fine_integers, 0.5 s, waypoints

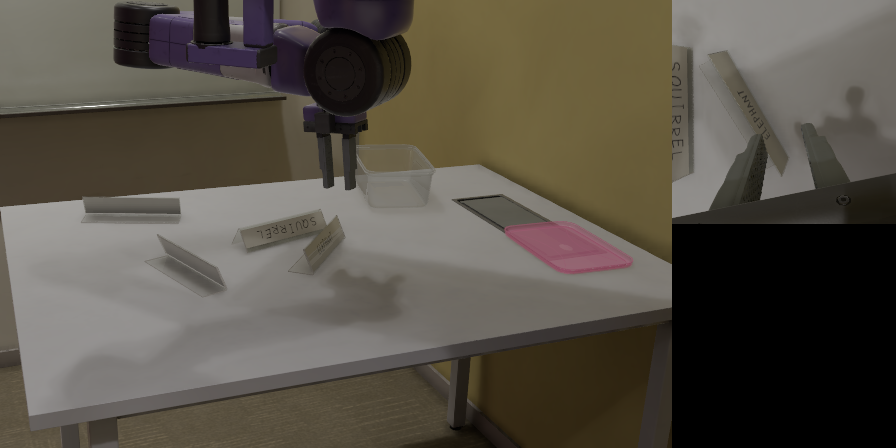R 458 -333 156, -11 2 -99, -98 18 11, 36. Camera -101 1165 645, 33 -88 -34, -93 -36 3
45750,-33259,15628,19588,-23623,-1264,3588

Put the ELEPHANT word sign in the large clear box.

51310,-32021,12315,22244,-20870,-1279,3588
